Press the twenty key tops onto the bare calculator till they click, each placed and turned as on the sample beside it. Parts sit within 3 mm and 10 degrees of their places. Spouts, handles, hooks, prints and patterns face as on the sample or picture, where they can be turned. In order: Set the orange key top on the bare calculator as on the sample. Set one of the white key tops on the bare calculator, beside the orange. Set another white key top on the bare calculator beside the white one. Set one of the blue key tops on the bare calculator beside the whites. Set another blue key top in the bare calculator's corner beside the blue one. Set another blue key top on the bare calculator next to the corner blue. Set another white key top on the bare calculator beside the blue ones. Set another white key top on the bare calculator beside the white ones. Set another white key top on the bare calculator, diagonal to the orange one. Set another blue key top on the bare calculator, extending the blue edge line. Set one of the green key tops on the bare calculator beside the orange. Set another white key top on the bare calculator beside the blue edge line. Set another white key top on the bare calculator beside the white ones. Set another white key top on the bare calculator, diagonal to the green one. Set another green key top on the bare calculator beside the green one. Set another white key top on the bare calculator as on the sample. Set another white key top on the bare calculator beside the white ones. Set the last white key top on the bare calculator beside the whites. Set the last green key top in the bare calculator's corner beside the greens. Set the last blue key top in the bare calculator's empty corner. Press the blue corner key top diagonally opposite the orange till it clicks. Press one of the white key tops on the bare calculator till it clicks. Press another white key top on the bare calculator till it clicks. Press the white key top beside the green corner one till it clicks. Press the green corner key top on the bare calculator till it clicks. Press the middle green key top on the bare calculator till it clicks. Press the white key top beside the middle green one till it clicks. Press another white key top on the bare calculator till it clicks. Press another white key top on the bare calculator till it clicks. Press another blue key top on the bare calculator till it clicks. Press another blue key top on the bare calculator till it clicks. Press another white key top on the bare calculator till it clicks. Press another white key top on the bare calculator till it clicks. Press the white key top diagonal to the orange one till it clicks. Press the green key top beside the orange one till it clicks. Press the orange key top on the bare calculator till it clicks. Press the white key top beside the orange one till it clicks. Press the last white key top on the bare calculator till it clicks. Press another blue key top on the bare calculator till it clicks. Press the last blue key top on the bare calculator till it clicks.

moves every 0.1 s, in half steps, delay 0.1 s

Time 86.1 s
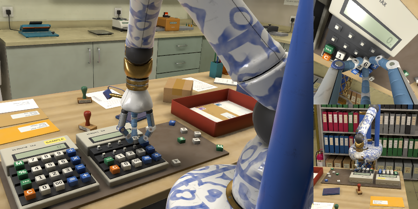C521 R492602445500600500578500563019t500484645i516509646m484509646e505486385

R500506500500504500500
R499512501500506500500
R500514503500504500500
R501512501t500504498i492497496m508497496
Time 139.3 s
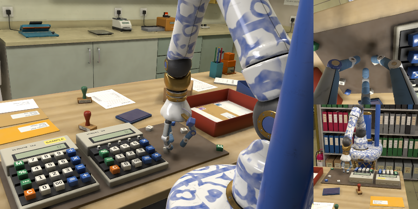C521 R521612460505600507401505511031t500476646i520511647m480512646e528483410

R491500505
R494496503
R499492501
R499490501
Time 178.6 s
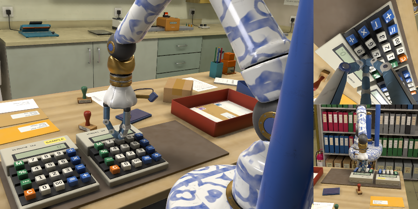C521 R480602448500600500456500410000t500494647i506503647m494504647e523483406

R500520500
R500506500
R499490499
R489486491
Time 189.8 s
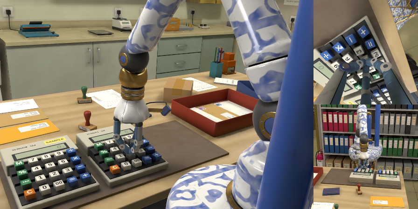C521 R489605434500600500456500410000t500494647i506503647m495504647e527478400

R471498481
R471508481
R483520488
R494530497
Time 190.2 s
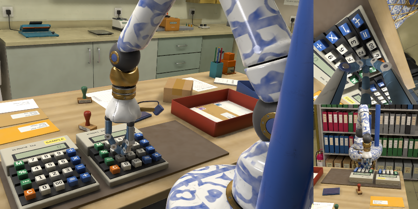C521 R483604430500600500456500410000t500494647i506503647m495504647e524479398

R500524500
R500520500
R500504500
R499490499
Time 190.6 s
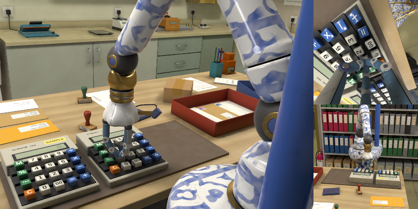C521 R483605430500600500456500410000t500494646i507503646m495504647e523479399

R489484491
R476486484
R469498480
R472508480
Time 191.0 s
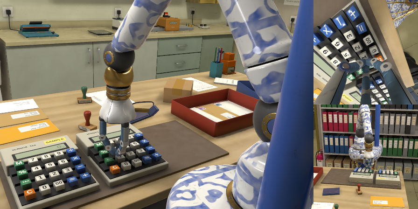C521 R480603428500600500456500410000t500494647i506503647m495504647e523479397

R483516488
R494524497
R500520500
R501522501
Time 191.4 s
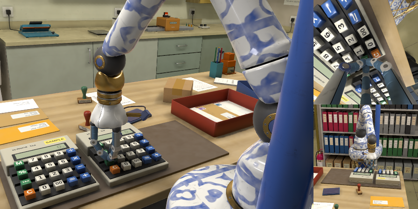C521 R476605425500600500456500410000t500494646i507503647m495504647e520480397

hold
hold
R501504501
R503490497
R510486487
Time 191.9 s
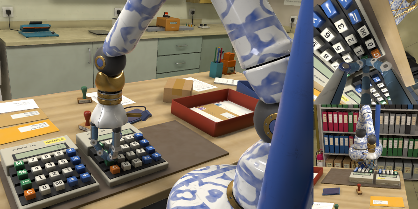C521 R476605425500600500456500410000t500494647i507503647m495504647e520480397

R519488476
R522500471
R519510474
R512526483
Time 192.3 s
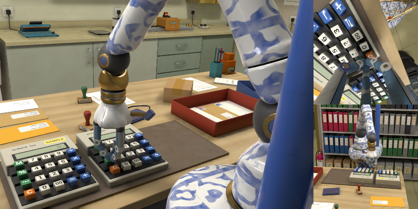C521 R479604421500600500456500410000t500494647i506503647m495504647e523478394

R503538494e473516507
R500528500t500507497i491495495m508494495
R500520500t500509495i488494493m511493493
R500504500i488493493
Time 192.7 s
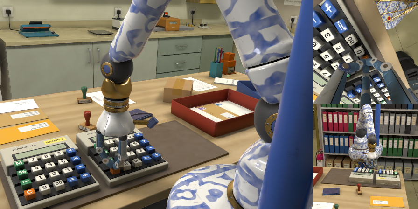C521 R480607419499600500456500410000t500494646i506503646m495504646e521478394

R503490500
R514484509
R525488517
R529498522
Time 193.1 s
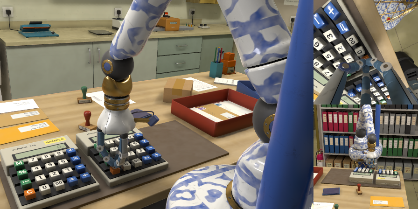C521 R482605419500600500456500410000t500494646i507503647m495504647e523477393

R528506520
R517520512
R506530503
R500522500t500507497i491495495m508494495
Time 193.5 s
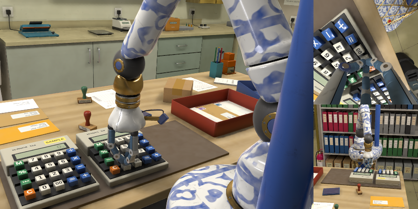C521 R487606423500600500456500410000t500494646i507503647m495504647e525477396

R500520500t500509496i488494494m511493494
R500504500i488493493m512492493
R504490501
R514486509
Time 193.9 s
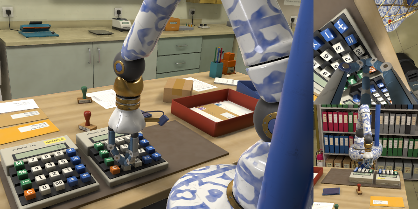C521 R487607423500600500456500410000t500494647i506503647m495504647e525477396

R524488516t500510495
R528498520
R528506520
R518520513
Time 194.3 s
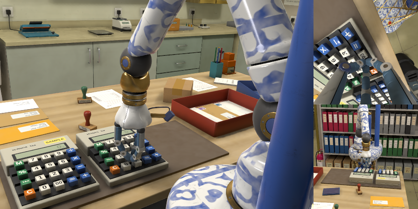C521 R491605426500600500456500410000t500494647i507503647m495504647e528476396

R506530503
R500524500
R500520500
R501506499
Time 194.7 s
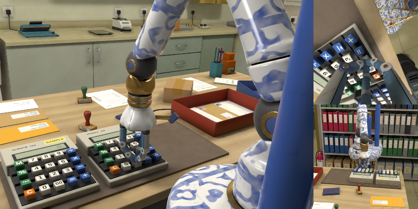C521 R494607428499600500456500410000t500494646i506504646m495504647e528477398

R503490500
R514486509
R525488517
R528498520
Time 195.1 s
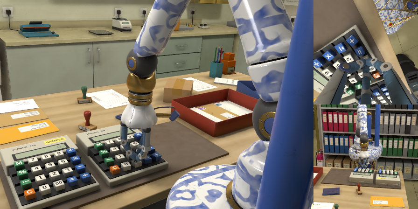C521 R495605428500600500456500410000t500494647i507504647m495504647e530476398

R526506519
R517520512
R507530504
R500524500
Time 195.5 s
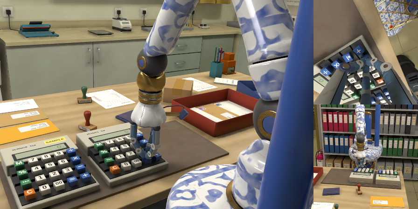C521 R500607432500600500456499410000t500494647i507504647m495504647e532476400

R500520500
R500504500
R503490500
R514486509
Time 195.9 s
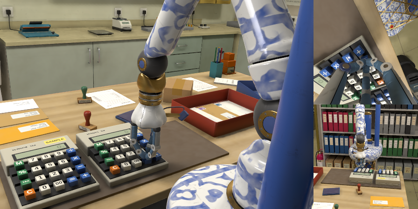C521 R500607432500600500456500410000t500494647i507504647m495504647e532476400

R524488516
R529498522
R528506520
R517516512
